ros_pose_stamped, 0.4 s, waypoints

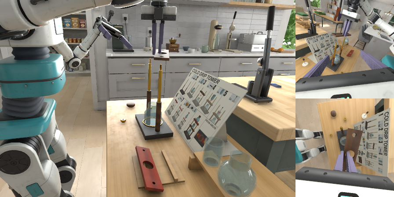R 510 -89 367, 1 5 -100, 93 -36 -1, 11. L 404 176 387, 26 -89 -37, -83 -41 39, 128. Base. Camera 246 -810 448, 29 89 -35, 95 -30 3
right_pose: {position: {x: 0.5100, y: -0.0891, z: 0.3672}, orientation: {x: -0.825, y: -0.565, z: -0.020, w: 0.019}}
right_gripper: {position: 0.0112}
left_pose: {position: {x: 0.4037, y: 0.1760, z: 0.3867}, orientation: {x: 0.755, y: -0.343, z: 0.366, w: 0.423}}
left_gripper: {position: 0.1280}
base: {forward: 0.0000, left: 0.0000, turn_left: 0.000}

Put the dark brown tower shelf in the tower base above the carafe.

right_pose: {position: {x: 0.4955, y: -0.0590, z: 0.3549}, orientation: {x: -0.741, y: -0.671, z: -0.005, w: 0.004}}
right_gripper: {position: 0.0000}
left_pose: {position: {x: 0.4035, y: 0.1760, z: 0.3867}, orientation: {x: 0.755, y: -0.343, z: 0.366, w: 0.423}}
base: {forward: -0.0001, left: 0.0000, turn_left: 0.000}
